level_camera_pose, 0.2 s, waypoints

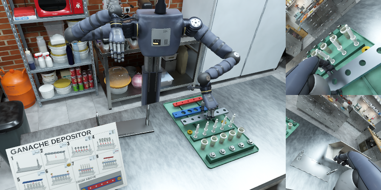R -105 512 1027, 0 100 0, 13 0 -99, 96, tips 15 -12 123, 21 106 124, 4 106 125, -13 107 122, -28 104 102. L 392 853 932, 0 100 0, -36 0 93, 38, tips 15 -20 124, 23 -73 125, 7 -74 125, -10 -41 57, -21 -40 52. Base. Camera 914, 1 60 80, 100 -2 0
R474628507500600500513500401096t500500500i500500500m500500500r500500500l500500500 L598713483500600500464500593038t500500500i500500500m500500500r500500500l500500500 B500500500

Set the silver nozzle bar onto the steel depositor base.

L598701483500600500464500593023t503467489i498518496m499516495r500499499
